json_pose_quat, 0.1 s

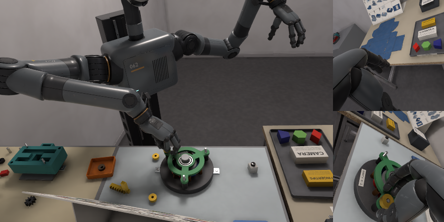R 400 -113 77, 1 1 -100, 88 48 1, 35, tips 17 21 124, 26 73 124, 6 73 124, -13 40 66. L 370 504 280, 0 0 -100, -100 0 0, 96, tips 17 13 122, 29 -106 123, 6 -107 125, -18 -107 121. Base. Camera 935 -372 663, -72 37 -58, 53 84 -12
{"right": {"position": [0.400, -0.113, 0.077], "rotation": [0.001, 0.511, 0.860, 0.007], "gripper": 0.035, "thumb": [0.017, 0.021, 0.124], "index": [0.026, 0.073, 0.124], "middle": [0.006, 0.073, 0.124], "ring": [-0.013, 0.040, 0.066]}, "left": {"position": [0.370, 0.504, 0.280], "rotation": [0.000, 0.707, -0.707, 0.000], "gripper": 0.096, "thumb": [0.017, 0.013, 0.122], "index": [0.029, -0.106, 0.123], "middle": [0.006, -0.107, 0.125], "ring": [-0.018, -0.107, 0.121]}, "base": [0.000, 0.000, 0.000]}

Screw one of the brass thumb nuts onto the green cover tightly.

{"right": {"position": [0.400, -0.114, 0.076], "rotation": [0.001, 0.522, 0.853, 0.007], "gripper": 0.027, "thumb": [0.017, 0.025, 0.123], "index": [0.026, 0.072, 0.124], "middle": [0.006, 0.072, 0.124]}, "left": {"position": [0.370, 0.504, 0.281]}}
